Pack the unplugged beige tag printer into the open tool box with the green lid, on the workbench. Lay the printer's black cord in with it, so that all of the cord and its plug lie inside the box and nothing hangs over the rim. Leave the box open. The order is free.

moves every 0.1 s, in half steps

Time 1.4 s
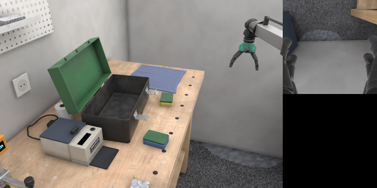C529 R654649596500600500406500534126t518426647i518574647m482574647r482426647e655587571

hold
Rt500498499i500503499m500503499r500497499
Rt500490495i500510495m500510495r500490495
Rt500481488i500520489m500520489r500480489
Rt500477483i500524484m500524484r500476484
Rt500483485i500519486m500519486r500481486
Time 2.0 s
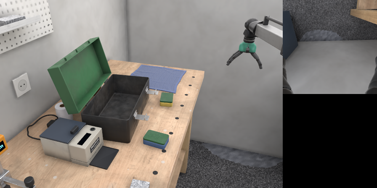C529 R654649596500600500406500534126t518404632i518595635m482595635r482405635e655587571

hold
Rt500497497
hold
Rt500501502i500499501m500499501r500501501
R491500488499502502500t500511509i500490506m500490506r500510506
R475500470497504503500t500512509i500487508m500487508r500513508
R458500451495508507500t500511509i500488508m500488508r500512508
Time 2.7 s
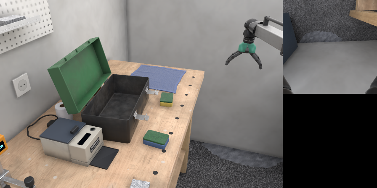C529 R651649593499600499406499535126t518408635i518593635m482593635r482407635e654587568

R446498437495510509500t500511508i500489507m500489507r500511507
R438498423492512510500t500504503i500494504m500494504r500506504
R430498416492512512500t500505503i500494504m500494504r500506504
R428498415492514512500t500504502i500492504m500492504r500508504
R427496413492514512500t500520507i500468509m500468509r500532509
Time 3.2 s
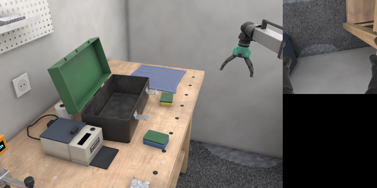C529 R633648572489599493411493546126t518418642i518581642m482581642r482419642e644587551

R427496413492514512500t500504502i500491504m500491504r500509504
R427494413490514509500t500519505i500472506m500472506r500528506
R428494415490514509500t500490497i500517495m500517495r500483495
R426494415492514510500i500518494m500518494
R429492414490514509500r500479493
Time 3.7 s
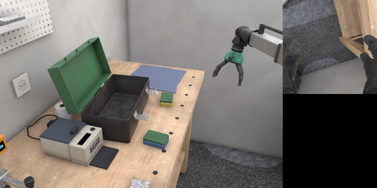C529 R612647548478597488419489558126t518423645i518573646m482573646r482427646e631587531

R427492413490514511500
R428492415490514511500t500499499
R428492415490514509500
R426492415490514509500
R428490415488514509500
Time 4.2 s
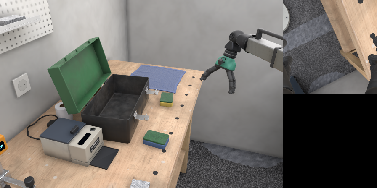C529 R592645524468593483429488570126t518419643i518581643m482581643r482419643e620587511

R429490414488514509500
R429490414489514507500
R427490413489514507500
R426488415488514509500
R428488415488514509500
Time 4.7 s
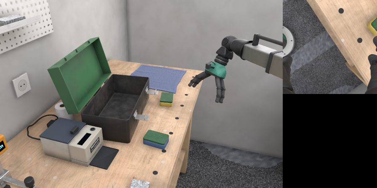C529 R571642500459589479440492580126t518419643i518581643m482581643r482419643e608587491

R428488415489514507500
R429488414489514507500
R429488414487514506500
R428486415487514506500
R425486417487514506500
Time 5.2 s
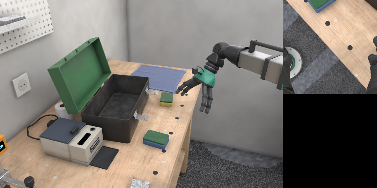C529 R551639476451584475452498588126t518419643i518581643m482581643r482419643e595587471

R426486415487514506500
R428486415487512506500
R426486415487512506500
R425486417487514506500
R425486417487514506500
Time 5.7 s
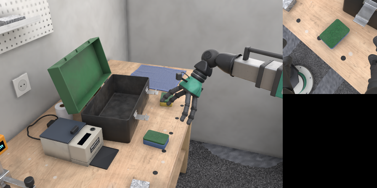C529 R530635453444578473464506593126t518419643i518581643m482581643r482419643e582587452

R425486419487514506500
R422488420488514504500
R420488421490516505500
R416488424490516505500
R414488425490516505500
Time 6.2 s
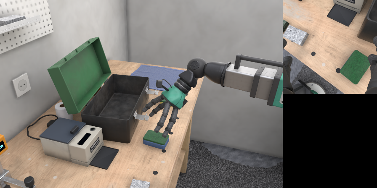C529 R508632430437573474477515596126t518419643i518581643m482581643r482419643e568587433

R409492434490520503500
R404494441493522502500
R399500456498526499500
R395506474503530497500
R400508495508534494500
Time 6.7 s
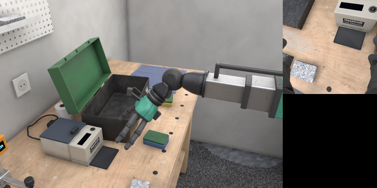C529 R480632417432572486500518598126t518419643i518581643m482581643r482419643e545587416

R410512515513534492500
R427510527516532491500
R443510531516530491500
R460508530515524493500
R472506524513518494500
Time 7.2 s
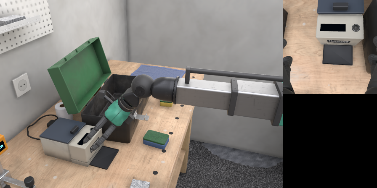C529 R462635424439577515529504596126t518419643i518581643m482581643r482419643e524587408

R484502516508512496500
R494500506
hold
hold
hold
R500504500
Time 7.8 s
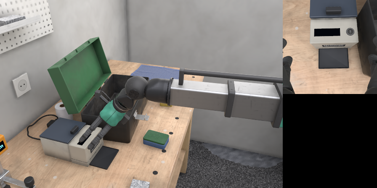C529 R460635426441578521534500594126t518419643i518581643m482581643r482419643e520587407

R500518500e499518502
R500536500e499534502
R500550500e497544501
R500556500e493544502
R500556500e493544502
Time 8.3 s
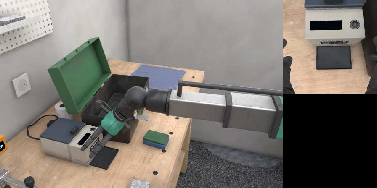C529 R460646426442579521534500594126t518419643i518581643m482581643r482419643e520597407

R500554500e495544502
R500550500e499544502
R500540500e504544499
R500524500e505528498
hold
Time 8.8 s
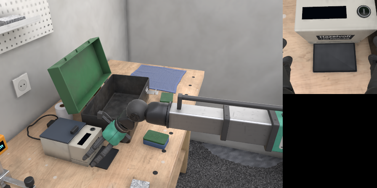C529 R460656426441578521534500594126t518419643i518581643m482581643r482419643e520608407

hold
hold
hold
R497500508
R495500515500498500500
R485500520500496500500
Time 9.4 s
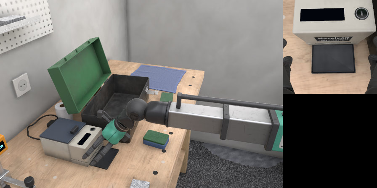C529 R459656428441578521533500594126t518419643i518581643m482581643r482419643e520608409

R474500520
R464500519500498500500
R461500516500496500500
R461500514
R464500511
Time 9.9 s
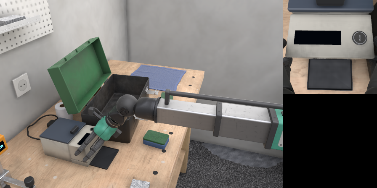C529 R450656433440578519530500595126t518419643i518581643m482581643r482419643e511608414

R470500508
R476500507t500506504i500496503m500495503r500505503
R486500504t500507504i500495503m500499501r500501501
R489500502i500494503r500501500
Rt500499499i500496502m500496502r500504502
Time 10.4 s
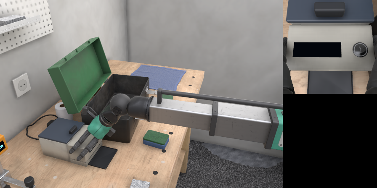C529 R445655434440578519531500595126t518424646i518578645m482582642r482418643e506608415

Rt500517504i500469507m500468509r500532509
Rt500538506i500440504m500439507r500561507
Rt500553503i500420494m500420497r500582497
R496502501i500423493
Rt499550502i500423492m500431497
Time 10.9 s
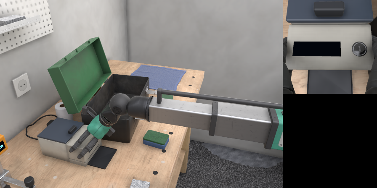C529 R445655434440578519530500595124t519430647i518570647m482569645r482429645e506608416

Rt499549502r500574496
hold
hold
hold
hold
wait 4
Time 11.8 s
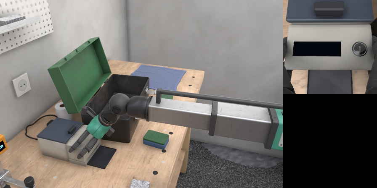C529 R445655434440578519530500595125t519429646i518570647m482570645r482429645e505608416

Rt499531505i500452504m500458505r500545505
Rt500505502i500492503m500493503r500508503
Rt500499500i500501501m500501501r500499501
Rt500498500i500501501m500501501r500499501
Rt500498501i500501501m500500502r500500502
Rt500497499i500502499m500503501r500498501
Rt499494496i500506496m500506498r500496499
Rt498494496i500507495r500498499
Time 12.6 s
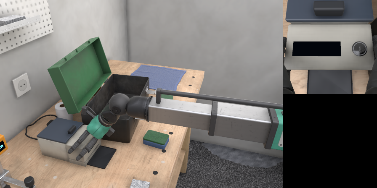C529 R445656434440578519530500595126t520421644i518578645m482581643r482418642e505608416

Rt499497498i500505496
Rt500501501i500501500r500501501
Rm500499500r500502500
Rm500499501r500502501
Rr500502501
Rm500499501
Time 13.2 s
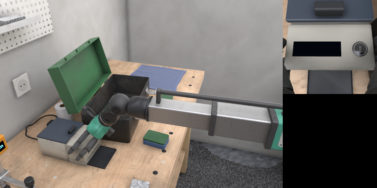C529 R445655434440578519530500595126t519419643i518580643m482582642r482418642e505608416

Rm500498501r500502501
R497500501
R495500502i500501499
R490500503m500498501r500502501
R488502504m500497501
R486502504
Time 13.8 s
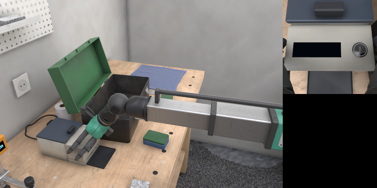C529 R443655435440578519530500595126t519420643i518580643m482581643r482418642e504608416

Rr500503501
Rt500505503i500496503m500499501r500502501
Rm500501500r500501501
Ri500495503r500499500
Rt500498499i500493502m500499500
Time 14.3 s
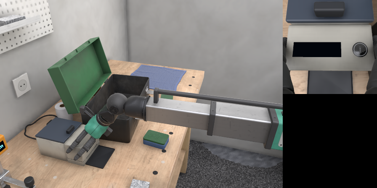C529 R443655435440578519530500595126t519423645i518577645m482582642r482418642e503608416

Rt500512504i500476507m500476508r500524508
Rt500534506i500447506m500447509r500554509
R497502501t500553503i500423495m500423499r500580499
Rt499551502i500423493m500427497r500577497
Rt499550502i500423492m500431497r500573497
Rt499549502
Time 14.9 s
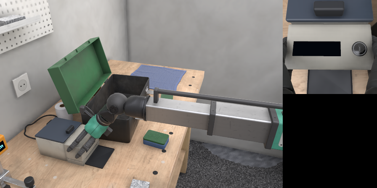C529 R443655435440578519530500595124t520429646i518569647m482569645r482429645e503608416

R497502501
hold
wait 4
R500498500
R500488500e500486500
R500472500500502500500e500470500
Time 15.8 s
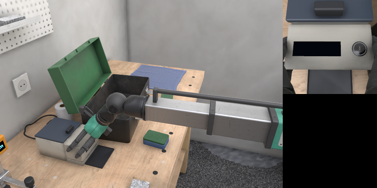C529 R442655435441578519530500595124t520429646i518569647m482569645r482429645e503607416

R500458500t498550502i501423492m501433497r501571497e500462500
R503458499t499549502i500422491m500428495r500573496e502464501
R503472499e507480498
R507476498
Re511502498
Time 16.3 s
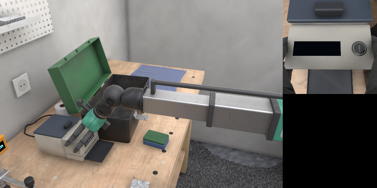C529 R442649435442580519531500595124t519429646i518569647m482569645r482429645e502599417

R507486498502500507500e517508495
Re509512499
R505492498502500507500e515510495
R505488498e513508494
R505488498502500507500e512506496
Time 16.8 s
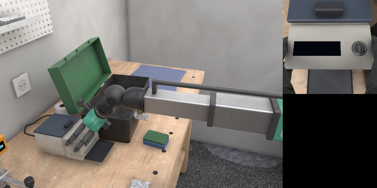C529 R442648435441579519531500595124t520429646i518569647m482569645r482429645e503600416

Re510506495
R505484498
R504472499e510486497
R504456499e510472497
R507444498e511458498
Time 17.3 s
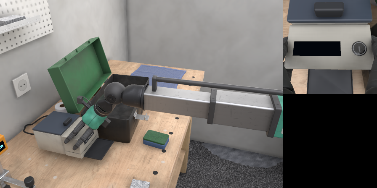C529 R442645435441579519531500595124t520429646i518569647m482569645r482429645e503596416

R507434498e515456495
R505430498e517456495
R505432498502500505500e512456496
R505434498e510456495
R504436499e507456498
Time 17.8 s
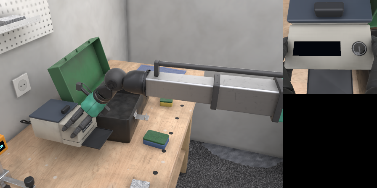C529 R442631435439577520531500595124t520429646i518569647m482569645r482429645e504583416

R504436499e507456498
R505438498e507456498
R505440498e505456498
R505446498e503456499
R505458498e502466501
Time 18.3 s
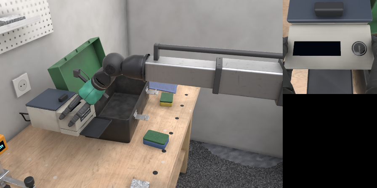C529 R442619435440577520531500595124t520429646i518569647m482569645r482429645e504571416

Re504486499
hold
R504492499
hold
hold
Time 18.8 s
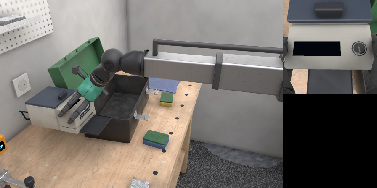C529 R442617435441578519531500595124t520429646i518569647m482569645r482429645e503569416

R524488492502492505500
R545488486502484505500
R566486481502478507500
R577486478502472507500
R581488480502468507500
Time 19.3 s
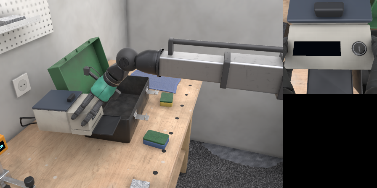C529 R454617432438578510515500599124t520429646i518569647m482569645r482429645e516569418

R581488482502466507500
R572488489502464505500
R563490497502464505500
R552490503500464506500
R545490505500464506500
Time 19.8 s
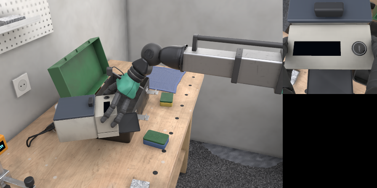C529 R471616429438578489481499598124t520429646i518569647m482569645r482429645e533568426

R539490509500464506500
R537490511500464506500
R535490514498464506500
R533490514498464506500
R530490517499464504500
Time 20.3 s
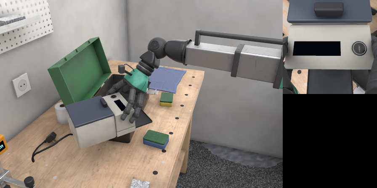C529 R480616432445577469449497586124t520429646i518569647m482569645r482429645e537568439

R529490519499464504500
R526490524496464505500
R524490529496464505500
R518492538497464503500
R516492546497464503500
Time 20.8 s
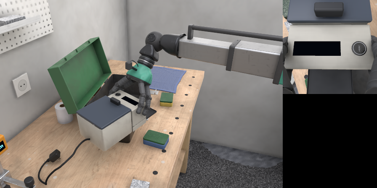C529 R486616438457578454425497566124t520429646i518569647m482569645r482429645e533568454

R508490562497464503500
R501490575497466503500e452506600
R492490584495470502500e447508604
R486490588495474502500e444508605
R483490591497480503500e447508604
